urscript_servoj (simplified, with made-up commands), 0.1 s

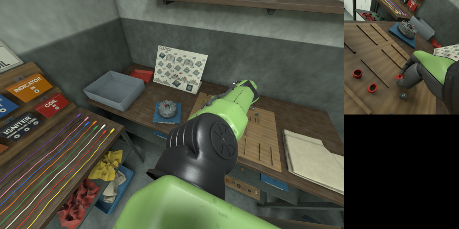R joints -58 66 25 74 54, 28 -688 32, 0 0 -100, 97 25 0, 6, tips 15 32 124, 15 63 125, 7 43 74, -10 40 66. Torso joints 768. Base. Head -66 52. Camera 80 -69 666, 25 -56 -79, -91 -41 0
servoj([-1.0059, 1.1600, 0.4365, 1.2974, 0.9501])
rq_move(238)
set_thumb([0.015, 0.032, 0.124])
set_index([0.015, 0.063, 0.125])
set_middle([0.007, 0.043, 0.074])
set_ring([-0.010, 0.040, 0.066])
set_torso([0.768])
set_base([0.000, 0.000, 0.0000])
set_head([-1.1527, 0.9089])

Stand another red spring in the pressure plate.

servoj([-1.0068, 1.1602, 0.4375, 1.2958, 0.9497])
rq_move(253)
set_thumb([0.015, 0.035, 0.124])
set_index([0.016, 0.059, 0.125])
set_base([0.000, 0.000, 0.0003])
